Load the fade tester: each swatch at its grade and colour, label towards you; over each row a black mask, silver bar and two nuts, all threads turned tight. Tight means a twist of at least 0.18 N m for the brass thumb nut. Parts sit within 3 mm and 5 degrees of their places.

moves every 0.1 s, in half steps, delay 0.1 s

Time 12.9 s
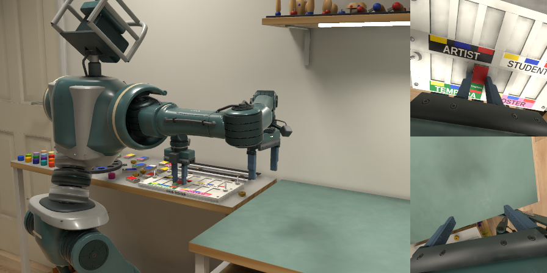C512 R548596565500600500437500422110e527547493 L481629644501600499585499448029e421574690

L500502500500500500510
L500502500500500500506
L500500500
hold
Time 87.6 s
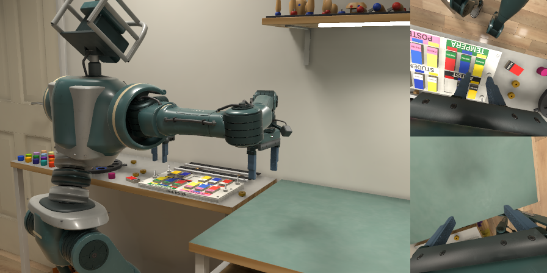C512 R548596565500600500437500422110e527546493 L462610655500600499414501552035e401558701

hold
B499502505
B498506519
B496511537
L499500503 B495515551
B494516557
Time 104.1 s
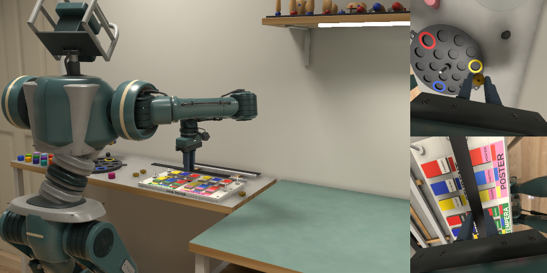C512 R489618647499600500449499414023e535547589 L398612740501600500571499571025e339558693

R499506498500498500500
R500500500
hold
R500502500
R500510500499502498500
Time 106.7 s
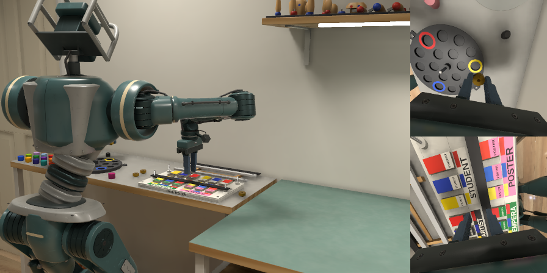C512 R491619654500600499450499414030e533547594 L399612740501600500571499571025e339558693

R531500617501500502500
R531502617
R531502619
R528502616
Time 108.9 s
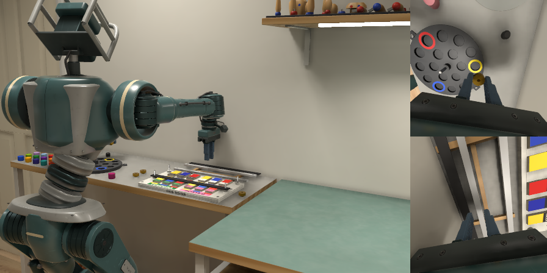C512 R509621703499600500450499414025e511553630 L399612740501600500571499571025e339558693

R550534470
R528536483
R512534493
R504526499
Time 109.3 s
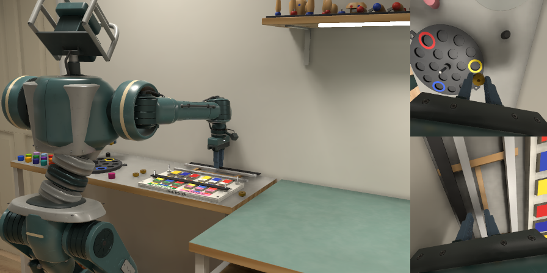C512 R519628698499600500450499414025e516556624 L399612740501600500571499571025e339558693

R498516501
hold
R500500500
R502500499500500500484
hold
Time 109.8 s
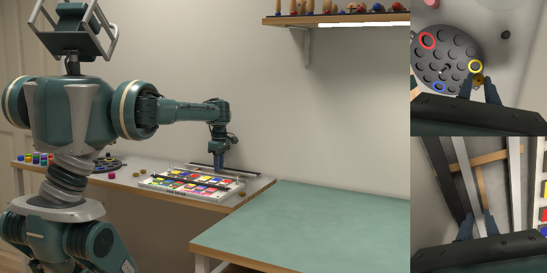C512 R519631698499600500450499414025e516558625 L399612740501600500571499571025e339558693

R500500500
hold
hold
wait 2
R500478500
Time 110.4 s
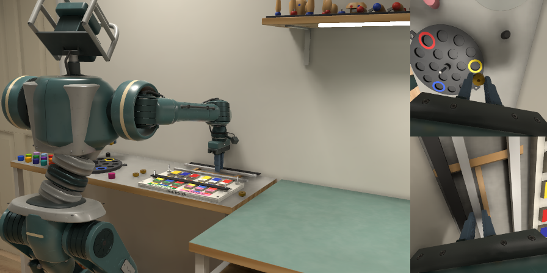C512 R519631698499600500450499414016e516558625 L399612740501600500571499571025e339558693

R499452496
R488432481e526454473
R476432460
R465452438
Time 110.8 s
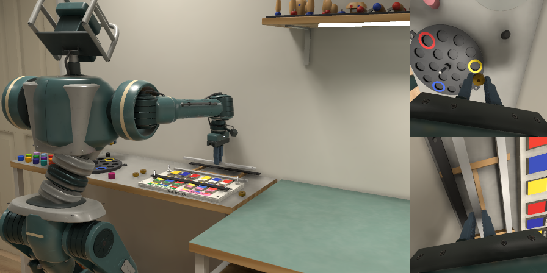C512 R517621695500600500450500414016e518553622 L399612741501600500571499571025e339558693

R457480422
R452496416
R449498415
R449498415
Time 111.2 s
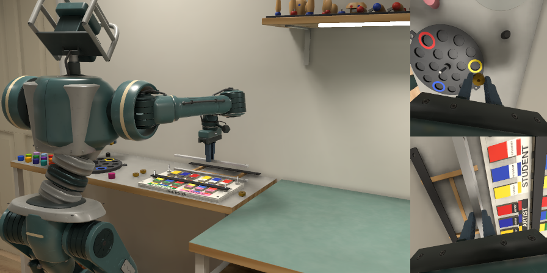C512 R508616678500600500450500414016e527548609 L399612740501600500571499571025e339558693

R449500415
R449500415
R452500416
R453500418e512494454
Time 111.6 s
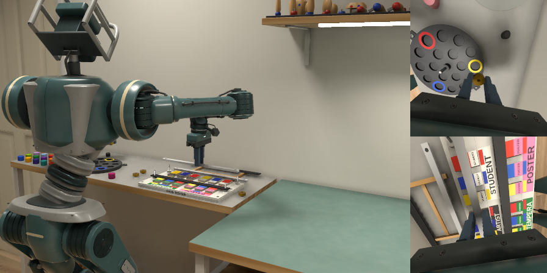C512 R497616660499600500450500414016e533547597 L399612740501600500571499571025e339558693

R456502425
R470508450
R485516474
R494514491
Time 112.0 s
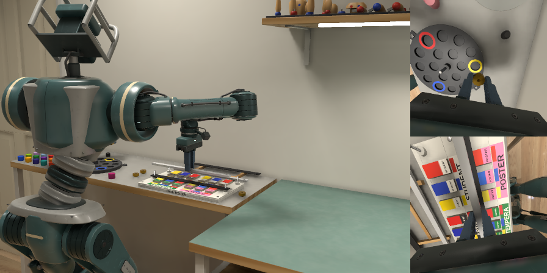C512 R489617647499600500450499414016e535547588 L399612740501600500571499571025e339559693

hold
R500500500
hold
R500502500
R498510501
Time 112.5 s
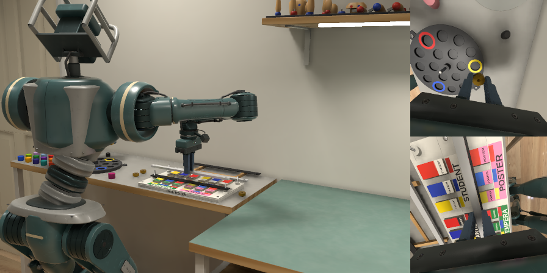C512 R489618646499600499450499414016e535548588 L399612740501600500571499571025e339559693

R498518501
R501520502
R500518500
R500512500
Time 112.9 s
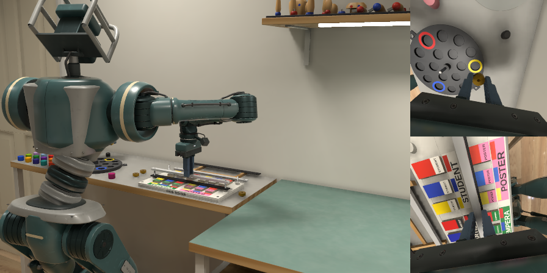C512 R489622646499600499450499414016e535549589 L399612740501600500571499571025e339559693

hold
hold
hold
R500504500
R500510500
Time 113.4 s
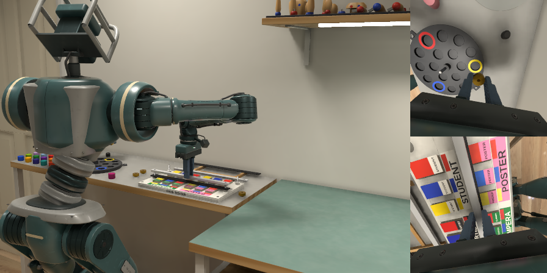C512 R489623646499600499450499414016e535550589 L399612740501600500571499571025e339559693

R500514500
R500512500500500500510
R500508500
R500502500
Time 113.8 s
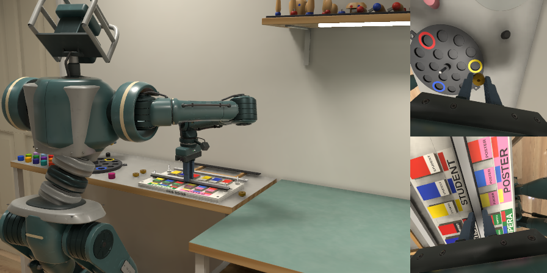C512 R489626646499600499450499414022e534551590 L399612740501600500571499571025e339559693

hold
R500496500
R501478502
R501460508
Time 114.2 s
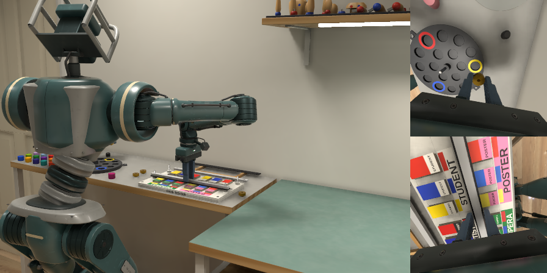C512 R489625646499600499450499414026e534551590 L399612740501600500571499571025e339559693

R509462539
R518474574500500500540
R525486602e481490566
R528496611e473494575
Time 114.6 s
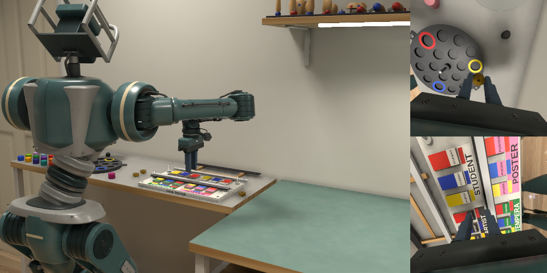C512 R491618657499600499450499414033e533549594 L399612740501600500571499571025e339559693

R530500615e465498580
R531502617
R530498619
R527498614
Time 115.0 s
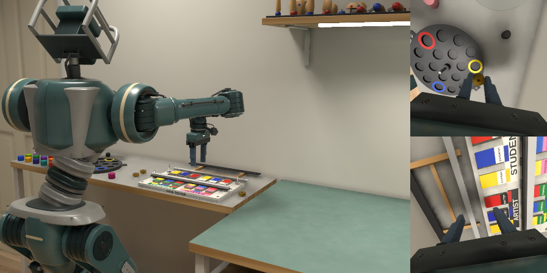C512 R498618682499600499450499414066e526548611 L399612741501600500571499571025e339560693

R527502601
R524502589
R516506563502498499500
R510510537
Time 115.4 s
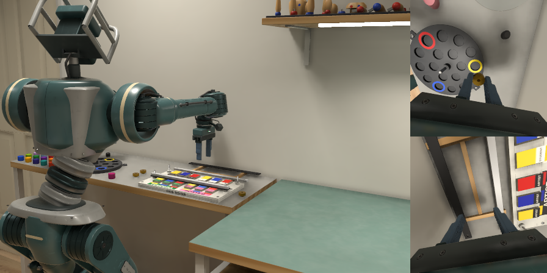C512 R503618703499600499450499414066e513551628 L399612741501600500571499571025e339559693

R506508515502500499500
hold
hold
R520508490e512496491 Le499490498
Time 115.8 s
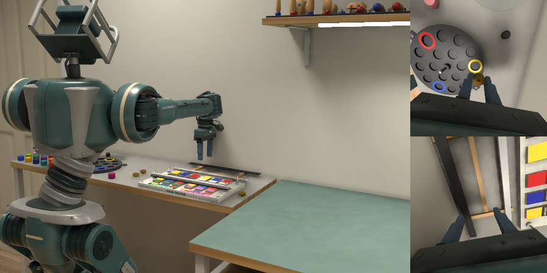C512 R504620706499600500450499413066e509553632 L399612740501600500571499571025e339559693

R543516479
R563524469
R568532465500502500500
R551532476
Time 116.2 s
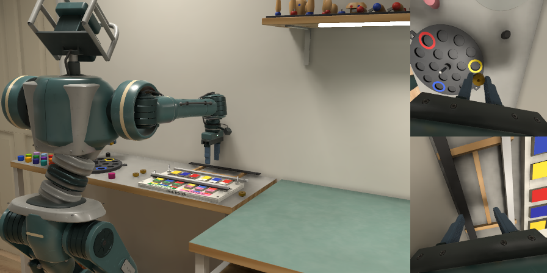C512 R514623701499600500450499413066e513553628 L399612740501600500571499571025e339558693

R527534487
R509532496
R504526499
R500514500
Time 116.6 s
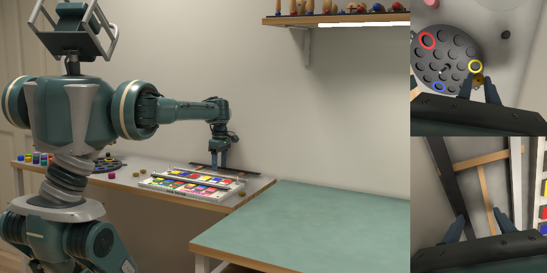C512 R519630699499600500449500414065e515557626 L399612740501600500571499571025e339558693

hold
R499508498498500501460
R499508498498500501460
R499508498498500501463
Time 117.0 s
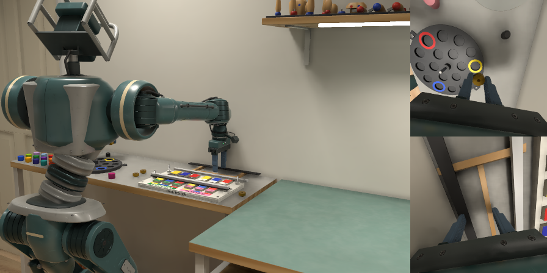C512 R519630699499600501449501414056e515557626 L398612740501600500571499571025e339558693

hold
hold
hold
hold
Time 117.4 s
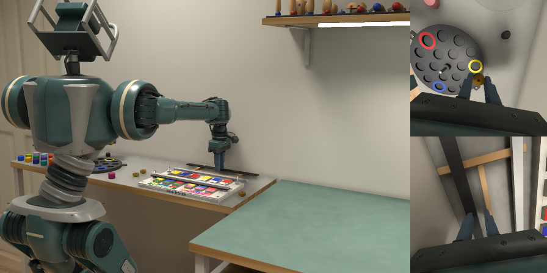C512 R519630699500600501449501414023e515557626 L398612740501600500571499571025e339558693

hold
R499504496
R499496496
R499492498498500501540
R500490500
hold
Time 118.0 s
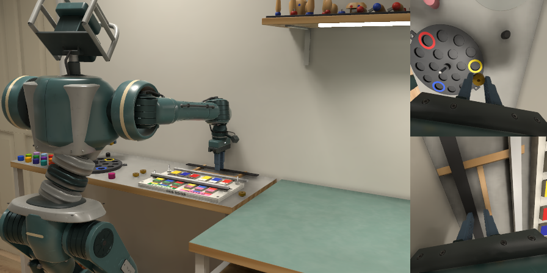C512 R519630699499600500449500414024e515557625 L399612740501600500571499571025e339558693

hold
hold
hold
hold
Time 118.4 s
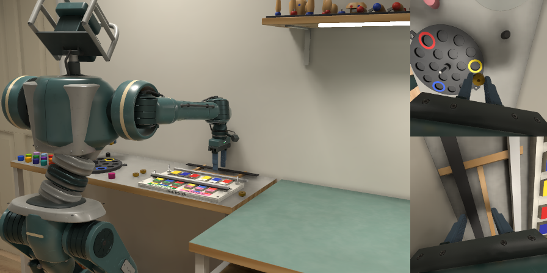C512 R519629699499600500449500414060e515556625 L399612740501600500571499571025e339558693

hold
R498510501
R497518499500498500460
R499516498500498500460
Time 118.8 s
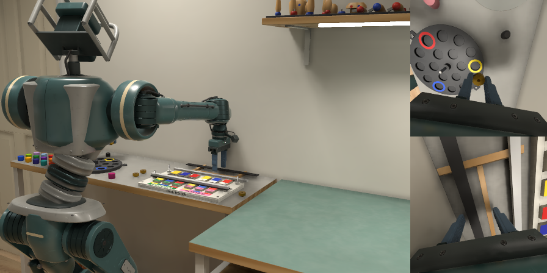C512 R519630699499600500450500414062e515557626 L399612740501600500571499571025e339558693

R500506500500498500462
hold
hold
hold
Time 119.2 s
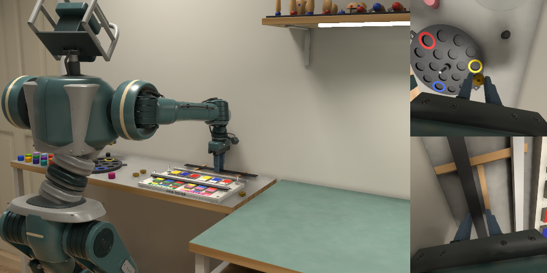C512 R519632698499600500451499413026e515558626 L399612740501600500571499571025e339558693

hold
R500500500500500500493
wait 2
R500478500
R499454496
R492434484
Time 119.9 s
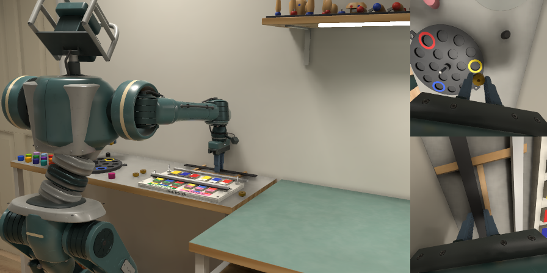C512 R519630698499600500451499413023e515557625 L399612741501600500571499571025e339558693

R480432465500502500500
R467450444
R459474428
R453492419
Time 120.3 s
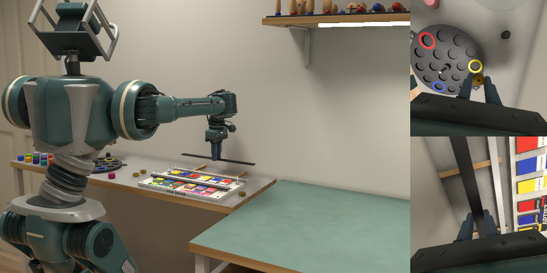C512 R515617692500600501450500413023e522550617 L399612740501600500571499571025e339558693

R451498418e532486440
R453502419e525488449
R459506428
R472516451
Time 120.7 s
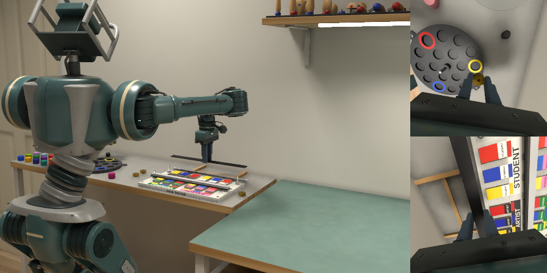C512 R505616674500600501450500413023e529547604 L399612740501600500571499571025e339558693

R486524475
R495518493
hold
hold
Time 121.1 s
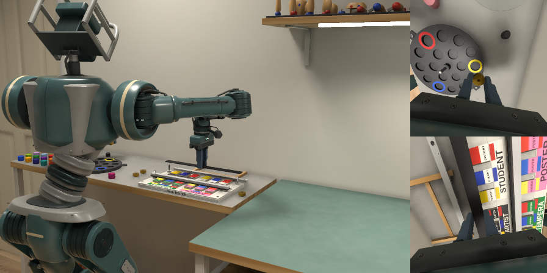C512 R501619668499600500450499413023e531548600 L399612741501600500571499571025e339558693

hold
R500510500500502500500
R500518500
R500522500
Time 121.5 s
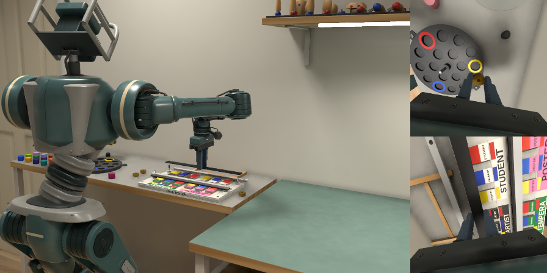C512 R501621668499600500449499414023e531548601 L399612740501600500571499571025e339558693

R500518500
R500510500
hold
hold
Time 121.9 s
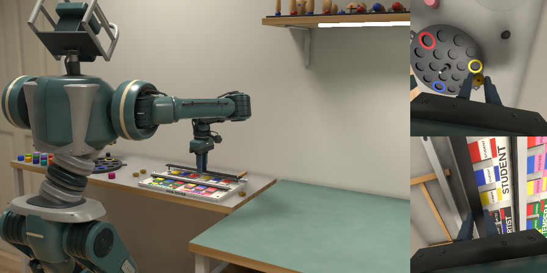C512 R501624668499600500449499414023e531550601 L399612740501600500571499571025e339558693

R500508500
R500518500
R500522500
R500518500500500500511
R500510500
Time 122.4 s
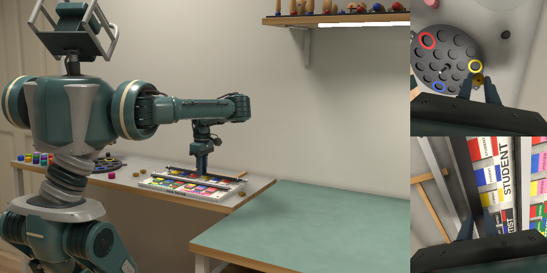C512 R501627668499600500449499414023e531551602 L399612740501600500571499571025e339558693

hold
hold
R500496500
R500478500
R498460507
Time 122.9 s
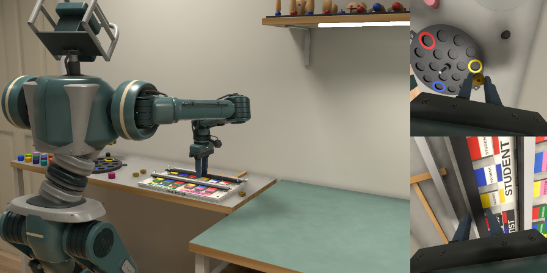C512 R501628668499600500449499414034e531552602 L399612740501600500571499571025e339558693

R488454535
R479462566500500500491
R474478581
R472494582
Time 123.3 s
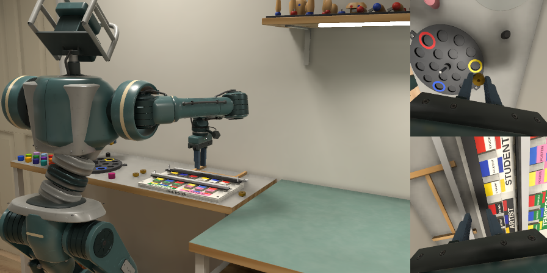C512 R499619675499600500449500414030e528549607 L399612740501600500571499571025e339558693

R479500562
R487500539
R494500517
hold
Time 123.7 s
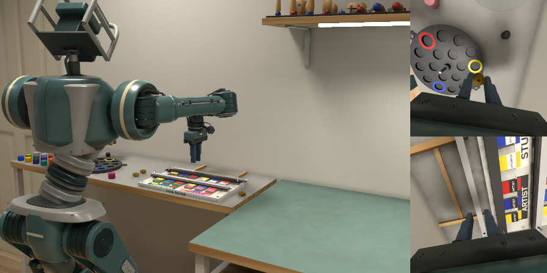C512 R494619688499600500449499414025e521550619 L399612741501600500571499571025e339558693

hold
hold
R519508488500498500500
R540516476e520498475
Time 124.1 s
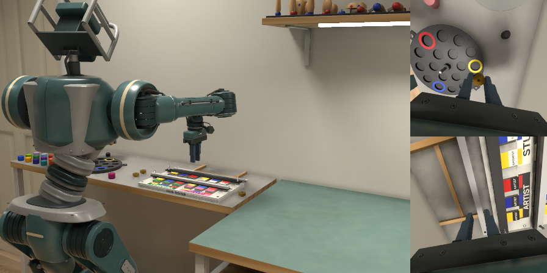C512 R494619689499600500450500414025e520550620 L399612740501600500571499571025e339558693

R559522464
R565524462
R550534470
R529538482
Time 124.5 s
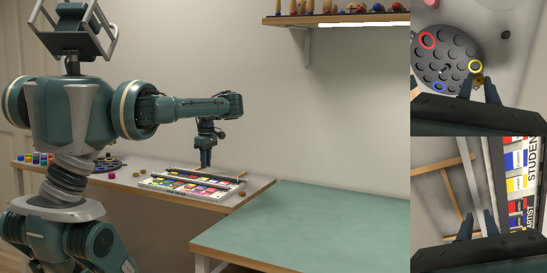C512 R506624682499600500450500413025e526550612 L399612740501600500571499571025e339558693

R510534494
R504526499
R500516500
hold
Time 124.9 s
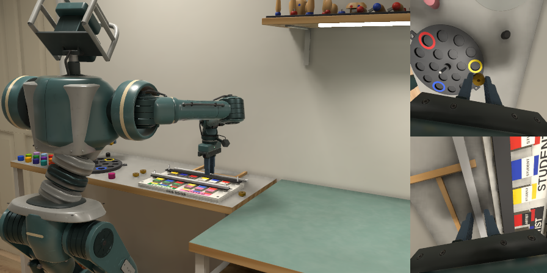C512 R509630680499600500450499413025e527554610 L399612740501600500571499571025e339558693

hold
R500498500500500500484
hold
hold
R500500500
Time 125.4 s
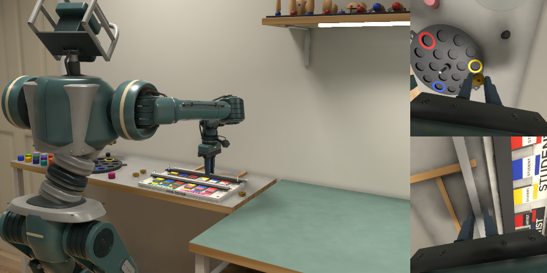C512 R509631680499600500450500413017e527554610 L399612740501600500571499571025e339558693

hold
hold
R500480500
R497456499
R491434488
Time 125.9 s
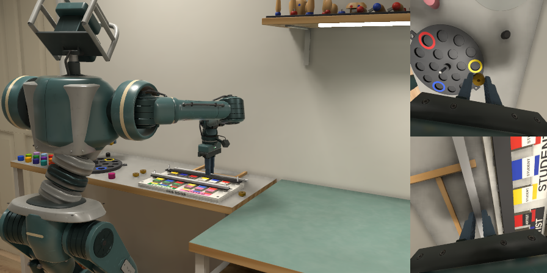C512 R509629680499600500450499413016e527553610 L399612741501600500571499571025e339558693

R485430472
R475450452
R466480440
R473504453
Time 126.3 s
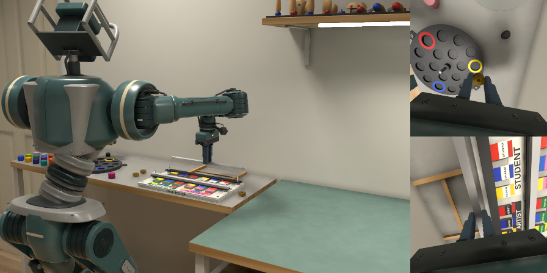C512 R505617674499600500450500413016e530548604 L399612740501600500571499571025e339558693

R486516475
R494514490
hold
hold
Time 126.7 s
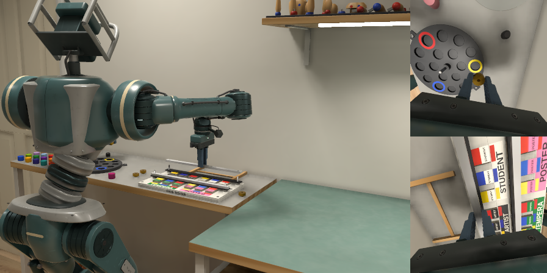C512 R501618668499600500450500413016e531548600 L399612740501600500571499571025e339558693

hold
R500510500
R500520500
R500524500
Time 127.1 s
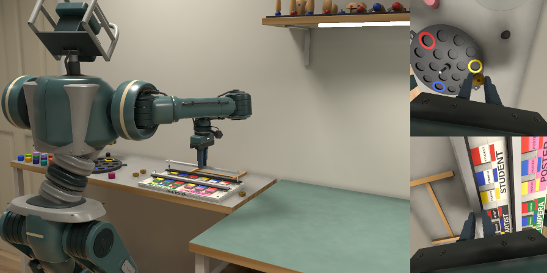C512 R501620667499600500450499413016e531549600 L399612740501600500571499571025e339558693

R500518500e500502504
R499510498e499498503
Re500498500
hold
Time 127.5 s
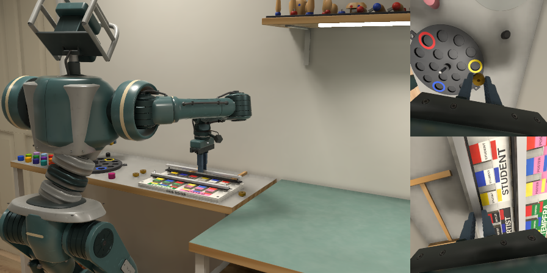C512 R501623667499600500450499413016e531550601 L399612740501600500571499571025e339558693

hold
R500506500
R500512500
R500514500
R500512500500500500510
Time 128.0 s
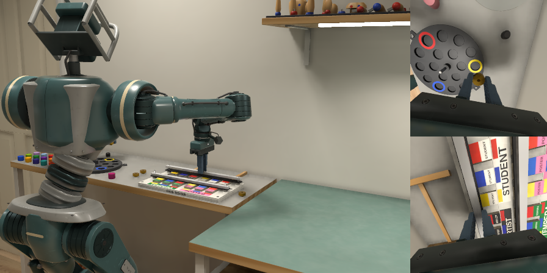C512 R501625667499600500450500413016e531550601 L399612740501600500571499571025e339558693

hold
hold
hold
R500496500
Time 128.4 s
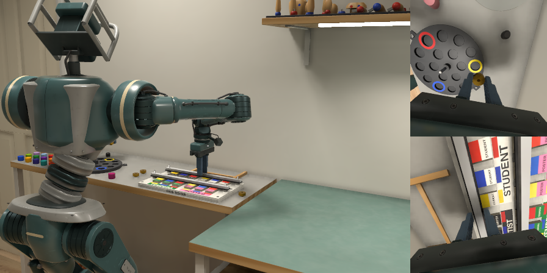C512 R501626667499600500450499413026e531551601 L399612740501600500571499571025e339558693

R500478500
R494458502500496500500
R467452515500470500500
R434458530500442500509
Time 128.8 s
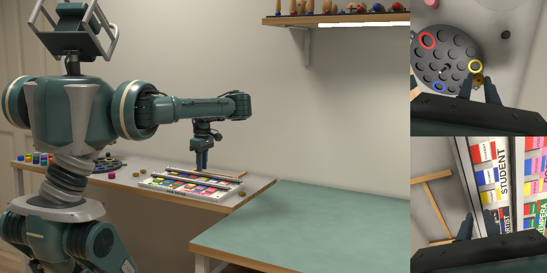C512 R500620668499600500453500412026e531549600 L399612740501600500571499571025e339558693

R409476542500420500500
R397490549500408500500e452492585
R391500551500402500500
R390500549500400500500
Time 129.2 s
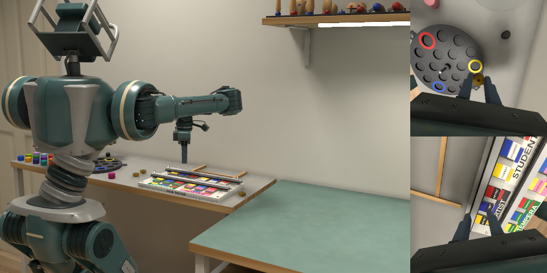C512 R481616677499600500512500401035e525547614 L399612740501600500571499571025e339558693

R390500547500402500500
R390500549500402500500
R391500551500400500500
R394502548501402502500
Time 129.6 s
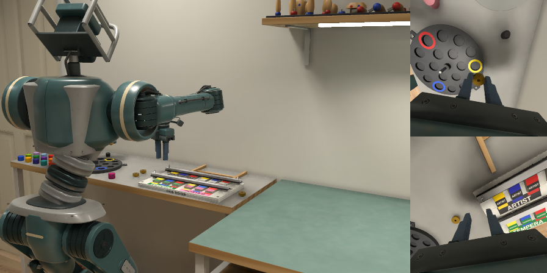C512 R457616687500600499576500435035e510548631 L399612740501600500571499571025e339558693

R408516540501418502500
R431532531500438500500
R462538519502464499500
R488532507503486501500
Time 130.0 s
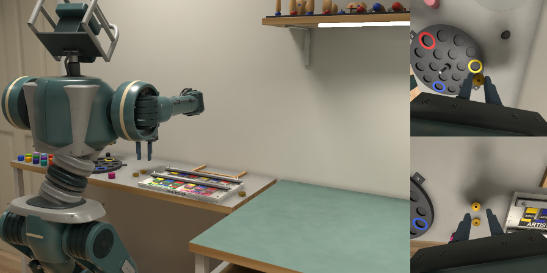C512 R439620695499600499599500484035e493552642 L399612740501600500571499571025e339558693

R500518500
R502506499500500500500
R500500500
hold
